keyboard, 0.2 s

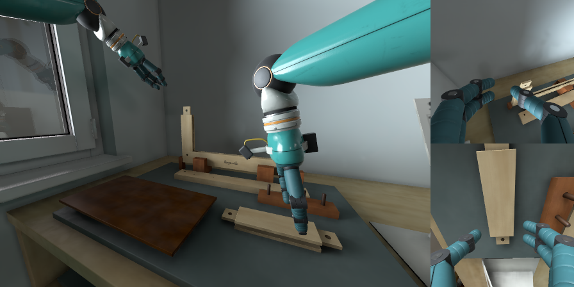R 149 164 239, 21 97 -9, 35 1 94, 66, tips 0 -42 146, 12 41 147, -12 41 147. L -208 -128 575, 53 60 60, 73 4 -68, 24, tips 0 22 145, 12 -20 147, -12 -19 147. Base. Head 37 10. Camera 235, 0 18 98, 100 0 0

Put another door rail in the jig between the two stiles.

R> f2 L> x8 thumb 0 -2 0 index 0 3 0 middle 0 3 0
